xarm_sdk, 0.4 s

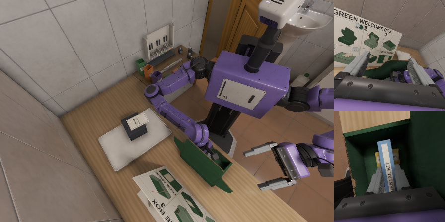R 464 -26 65, 14 40 -91, 94 -33 0, 29. L 521 98 350, 60 -71 -36, -61 -70 37, 94. Base. Camera 740 -88 844, -49 -27 -83, -46 89 -2
right.set_servo_cartesian([463.9, -25.7, 64.9, 180.0, -24.9, 70.9])
right.set_gripper_position(259)
left.set_servo_cartesian([521.5, 97.9, 349.7, 134.4, -58.8, 0.2])
left.set_gripper_position(850)
base.move(0.0, 0.0, 0.0)

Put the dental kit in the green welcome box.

right.set_servo_cartesian([463.9, -25.6, 56.9, 180.0, -24.9, 71.4])
right.set_gripper_position(395)
left.set_servo_cartesian([521.2, 97.9, 349.9, 134.4, -58.8, 0.2])
base.move(-0.1, 0.0, 0.0)
